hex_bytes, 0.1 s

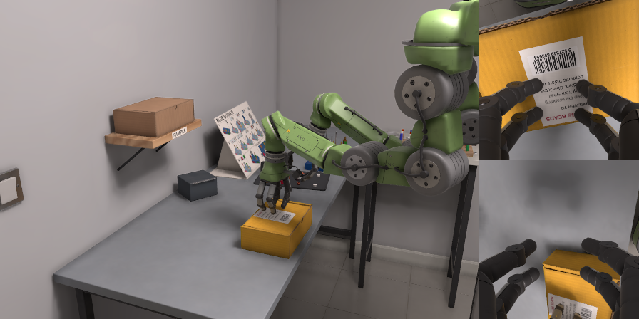R 188 507 1397, -35 93 14, 84 37 -39, 48, tips 18 -32 147, 18 33 146, -18 32 147, -18 -32 147. L 96 560 1235, -2 100 1, -63 -1 -77, 36, tips 18 26 147, 18 -26 146, -18 -26 147, -18 26 147. Base. Camera 1525, -1 31 95, 100 2 0

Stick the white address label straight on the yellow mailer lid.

8008008008008008009E58008008008008008008008008008008008007CB80B83F800800800B7E800800800800800800800800800800800800800800800
